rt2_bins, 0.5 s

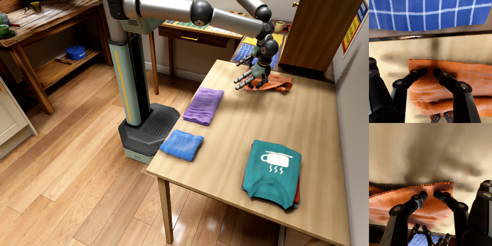R 701 -59 823, -8 16 -98, -91 -42 0, 11, tips 0 -15 145, 23 100 131, 0 14 146, -23 101 131. L 676 108 821, -1 -1 -100, 99 -15 0, 12, tips 0 16 145, 23 -103 129, 0 -14 146, -23 -103 129. Base. Camera 731 -1112 1508, -27 66 -70, 92 38 1

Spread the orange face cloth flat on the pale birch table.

0 128 128 126 128 128 128 232 128 128 128 128 128 128 128 128 128 128 128 128 128 128 127 128 128 128 231 128 128 129 128 128 128 128 128 128 128 128 128 128 128 128
